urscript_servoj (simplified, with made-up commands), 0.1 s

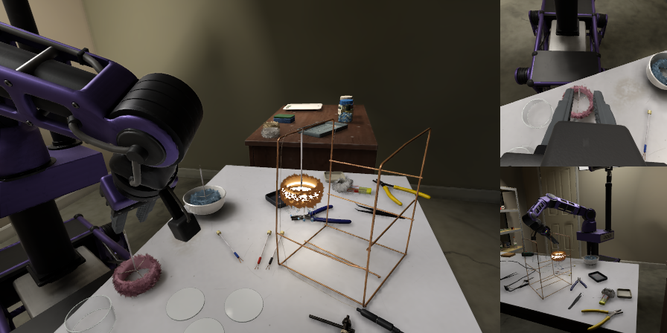R joints 29 67 59 77 -31 101 -142, 453 50 139, -68 7 -73, 9 100 1, 27. Torso joints 79. Camera 835 -99 365, -60 71 -38, 78 62 -7
servoj([0.5016, 1.1729, 1.0283, 1.3505, -0.5392, 1.7682, -2.4728])
rq_move(169)
set_torso([0.079])

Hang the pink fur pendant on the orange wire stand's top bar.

servoj([0.5281, 1.1981, 1.0310, 1.3947, -0.5699, 1.7300, -2.4655])
rq_move(188)
